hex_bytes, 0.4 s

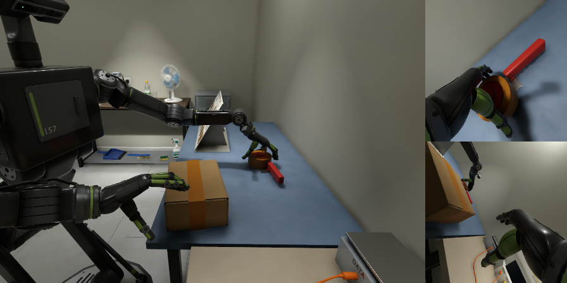R -103 319 398, 71 70 8, 48 -56 68, 96, tips 15 -12 123, 21 105 124, 4 106 125, -12 107 121, -28 104 102. L 221 459 936, -1 100 -1, -100 -1 5, 96, tips 15 28 115, 21 -122 113, 4 -117 119, -12 -115 117, -28 -113 96. Base. Camera 498, 0 37 93, 100 0 0

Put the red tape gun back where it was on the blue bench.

8028048018008008000008008008008008008008008008008008008008008008008097F97F98008008000008027C582C8008598438008008008008008007F37FC7F5800800800
